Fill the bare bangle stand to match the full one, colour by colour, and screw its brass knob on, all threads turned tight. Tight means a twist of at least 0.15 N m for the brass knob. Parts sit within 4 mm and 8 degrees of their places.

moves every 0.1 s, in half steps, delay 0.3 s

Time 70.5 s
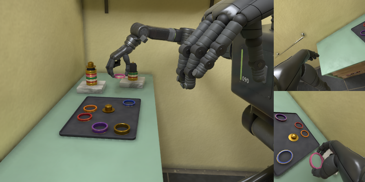C521 R482570493500600497406499465051t515513625i524579626m507579626r490541560l479540554e571532544 L533522325500600500599500514096t515512623i521394624m504394625r487393622l472396602e621492284

R536474607500502500500
R534486605
R531498593
R525506576e528502504
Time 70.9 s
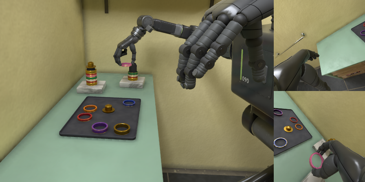C521 R489562514500600496406499466051t515513625i524579626m507579626r490541560l479540554e583530547 L533522325500600500599500514096t515512623i521394624m504394625r487393622l472396602e621492284

R518508553e520506503
R512506533
R505502514
hold
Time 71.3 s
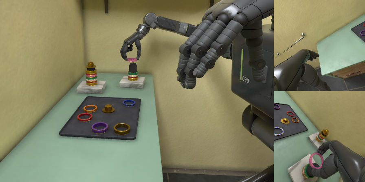C521 R495560532500600496406499467051t515513625i524579626m507579626r490541560l479540554e592529548 L533522325500600500599500514096t515512623i521394624m504394625r487393622l472396602e621492284

hold
hold
hold
Rt501507499r500501499l500500499
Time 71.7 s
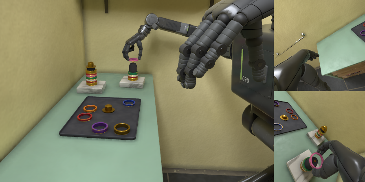C521 R497562538500600496406499467051t515513625i524579626m507579626r490541560l479540554e594530549 L533522325500600500599500514096t515512623i521394624m504394625r487393622l472396602e621492284

R498498496
hold
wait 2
R500502500
R500510500
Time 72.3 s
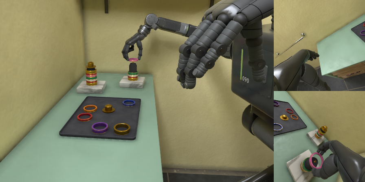C521 R496562538500600496406499467051t515513624i524579626m507579626r490542559l478540554e594530549 L533522325500600500599500514096t515512623i521394624m504394625r487393622l472396602e621492284

R500522500
R498530500
R500540500
R500546498
R500546498
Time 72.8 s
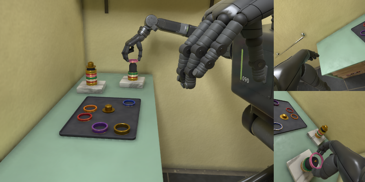C521 R496564538500600496406499467051t515513624i524579626m507579626r490542559l478540554e594530549 L533522325500600500599500514096t515512623i521394624m504394625r487393622l472396602e621492284

R500538498
R500526498
R500516498
hold
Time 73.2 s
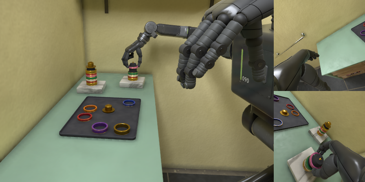C521 R496573538500600496406499467051t515513624i524579626m507579626r490542559l478540554e595530549 L533522325500600500599500514096t515512623i521394624m504394625r487393622l472396602e621492284

hold
R500498498
hold
hold
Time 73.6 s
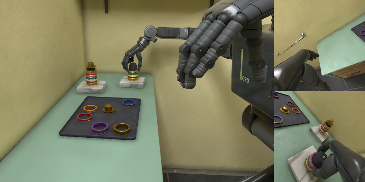C521 R496577538500600496406499467051t515513624i524579626m507579626r490542559l478540554e595530549 L533522325500600500599500514096t515512623i521394624m504394625r487393622l472396602e621492284

Rt500503500i500499500m500498499
R500496498t499500500i500499500m500499500
R500494498t500499500i500501500m500501500
R500490498t500499500i500502500m500502500
R500480500t500498500i500503500m500503500
R500464500t500497500i500503500m500503500
